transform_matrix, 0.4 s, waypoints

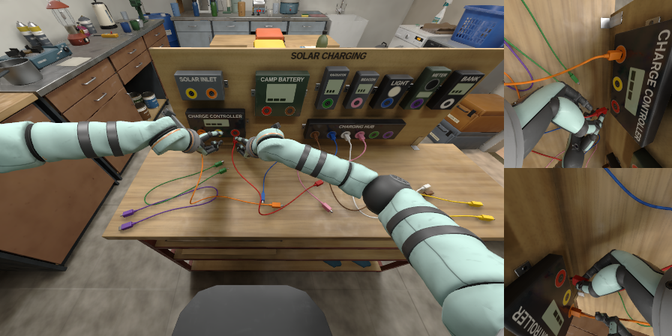R 614 58 96, 74 67 -3, -4 0 -100, 0, tips 16 32 105, 13 50 106, 5 38 52. L 581 108 137, 70 -70 -13, 1 -18 98, 13, tips 13 -21 104, 13 -57 105, 5 -36 62. Base. Head 0 42. Camera 143 1 504, 64 0 -76, 0 -100 0
right matrix: 0.669 -0.038 0.742 0.614 -0.743 0.001 0.670 0.058 -0.026 -0.999 -0.028 0.096; gripper: 0.000; thumb: 0.016 0.032 0.105; index: 0.013 0.050 0.106; middle: 0.005 0.038 0.052
left matrix: 0.711 0.006 0.703 0.581 0.692 -0.178 -0.699 0.108 0.121 0.984 -0.131 0.137; gripper: 0.013; thumb: 0.013 -0.021 0.104; index: 0.013 -0.057 0.105; middle: 0.005 -0.036 0.062
base: 0.000 0.000 0.000
head: 0.001 0.741

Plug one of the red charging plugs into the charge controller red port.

right matrix: 0.669 -0.038 0.742 0.613 -0.743 0.000 0.669 0.057 -0.026 -0.999 -0.028 0.097; gripper: 0.001; thumb: 0.015 0.058 0.093; index: 0.019 0.023 0.092
left matrix: 0.711 0.006 0.703 0.580 0.692 -0.178 -0.699 0.107 0.121 0.984 -0.131 0.137
